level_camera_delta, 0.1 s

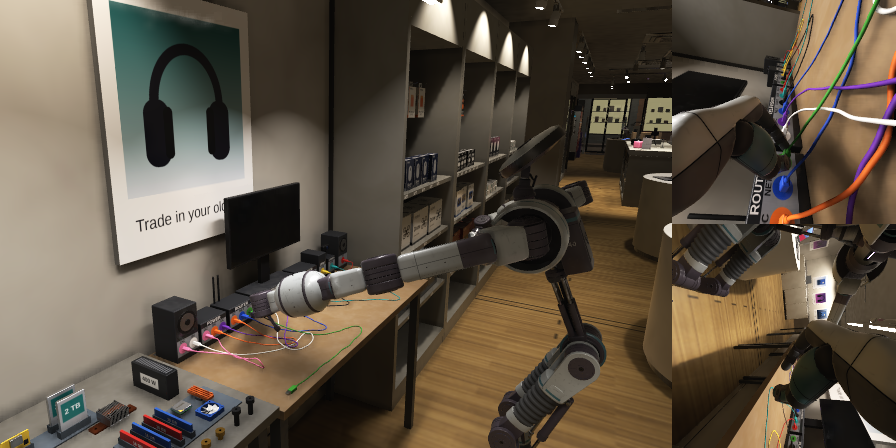R 578 697 2096, -75 66 -8, 0 -12 -99, 16, tips 21 33 153, 23 84 155, 9 54 92. L -304 778 1709, -58 64 51, -46 27 -85, 0, tips 17 -43 153, 26 -72 155, 9 -55 78. Base. Camera 835, 0 24 97, 100 -1 0

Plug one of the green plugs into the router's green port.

R499500500500500500501t500500500i500500500m500500500 L499501503503500497499t505479493i502521492m500500500 B500500500
